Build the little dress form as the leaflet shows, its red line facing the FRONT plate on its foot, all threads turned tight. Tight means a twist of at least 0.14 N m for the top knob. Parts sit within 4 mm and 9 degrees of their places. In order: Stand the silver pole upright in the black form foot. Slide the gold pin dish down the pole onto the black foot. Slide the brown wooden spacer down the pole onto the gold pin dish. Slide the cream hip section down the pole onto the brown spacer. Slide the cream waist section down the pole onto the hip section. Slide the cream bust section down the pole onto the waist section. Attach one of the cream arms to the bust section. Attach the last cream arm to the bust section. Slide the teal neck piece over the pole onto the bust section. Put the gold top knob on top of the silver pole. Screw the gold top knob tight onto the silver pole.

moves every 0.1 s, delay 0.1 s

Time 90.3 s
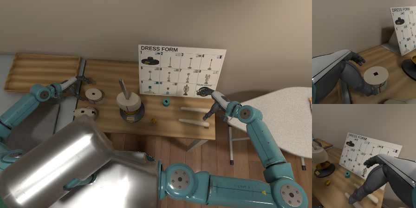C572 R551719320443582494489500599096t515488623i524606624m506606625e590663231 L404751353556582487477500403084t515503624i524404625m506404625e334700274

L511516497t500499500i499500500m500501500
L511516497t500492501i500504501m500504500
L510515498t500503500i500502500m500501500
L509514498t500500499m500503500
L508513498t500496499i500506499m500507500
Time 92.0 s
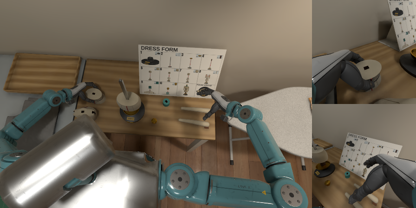C572 R551719320443582494489500599096t515488623i524606624m506606625e590663231 L412763351556582487477500403056t516488624i524417625m507418625e340708275

hold
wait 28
L500489500
L500477500
L501465500
L502458499500499500500
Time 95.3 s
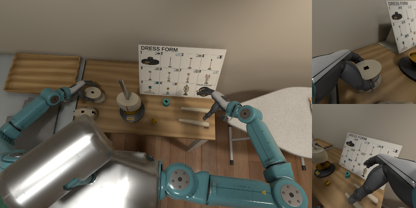C572 R551719320443582494489500599096t515488623i524606624m506606625e590663231 L412757351556582487477500403056t515488625i524417625m507418625e339706275

L504451499
L506447498
L507446498500499500500
L508446498
L510446497500499499500
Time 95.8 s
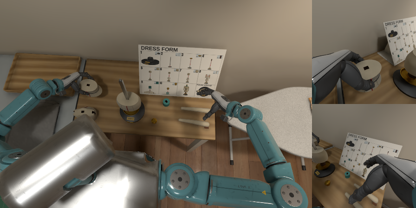C572 R551719320443582494489500599096t515488623i524606624m506606625e590663231 L415731350556582489479500402056t515488625i524417625m507418625e334698277

L511445497499499499500
L512446496499499500500
L514447496500499500500
L516447495
L517447494500499500500
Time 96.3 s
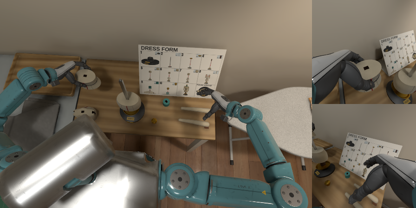C572 R551719320443582494489500599096t515488623i524606624m506606625e590663231 L421703348556582489481500402056t515488625i524417625m507418625e335692286

L519449493
L521450493500499499500
L523451492500498499500
L525451491
L527453490500499500500
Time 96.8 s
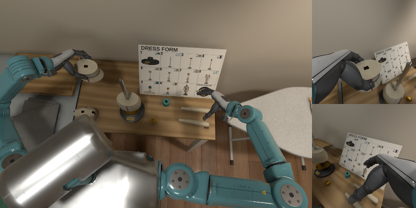C572 R551719320443582494489500599096t515488623i524606624m506606625e590663231 L432676344557582491484500401056t515488625i524417625m507418625e345684302

L530456489500499500500
L534459487500499500500
L538464486500498500500
L542473484
L544484482500498499500
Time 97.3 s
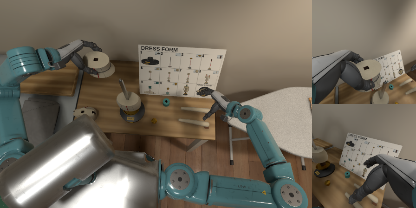C572 R551719320443582494489500599096t515488623i524606624m506606625e590663231 L449655338557582492487500401056t515488625i524417625m507418625e363667318

L537500484
L527513488
L514520494
L505519498e498509499
L500512500
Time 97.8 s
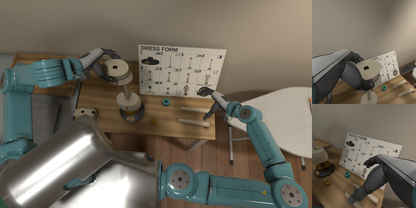C572 R551719320443582494489500599096t515488623i524606624m506606625e590663231 L464658332557582493488500401056t515488625i524417625m507418625e377663323

L499505500
hold
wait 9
Lt502478496i500511499m499511498
hold
hold
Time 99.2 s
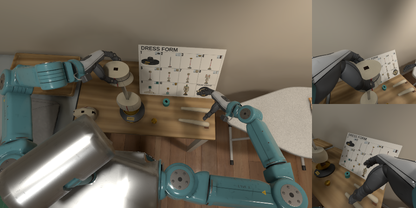C572 R551719320443582494489500599096t515488623i524606624m506606625e590663231 L463660332558581493488500401055t516488624i524417625m506418625e375665323

hold
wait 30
L500501500500499501500
L500503500500500501500
L500505501
L499506501500501501500
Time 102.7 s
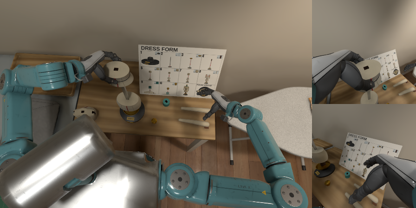C572 R551719320443582494489500599096t515488623i524606624m506606625e590663231 L464661332557582493488500401055t516488624i524417625m506418625e375665323

L500505501
L500505500500500501500
L500505500
L500505500
L500505500t500479497i498511499m500511498
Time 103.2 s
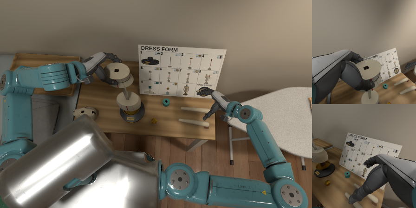C572 R551719320443582494489500599096t515488623i524606624m506606625e590663231 L463664332556583493488500401055t516488624i524417625m506418625e375666323

L500505500
L500505500
L500505500
L500505500
L500505500
